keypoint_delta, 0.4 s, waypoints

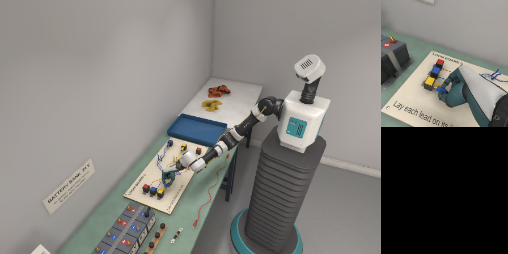R -150 1127 980, -17 91 -39, -91 0 40, 3, tips 16 34 124, 16 59 125, 7 45 63, -10 43 57, -22 42 51. Base. Camera 1200, -1 58 81, 100 1 0

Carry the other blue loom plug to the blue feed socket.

R441508530496501505504501502t501512496i502488496m500500500r500500499l500500500 B500500500
